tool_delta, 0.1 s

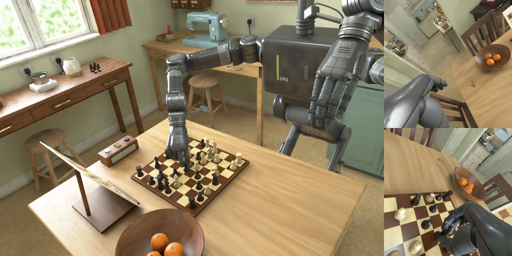R -102 664 835, 0 100 0, -3 0 -100, 9, tips 15 35 124, 24 59 125, 6 59 125, -10 42 56, -22 42 51. L 254 316 542, 0 100 0, 67 0 75, 96, tips 15 12 123, 21 -106 124, 4 -106 125, -13 -107 122, -28 -104 102. Base. Camera 1496, -6 53 85, 99 12 0

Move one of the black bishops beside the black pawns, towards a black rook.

R501506500500500500491t500509497i499497499m500496498r500501500l500500500 L500500500 B500500500
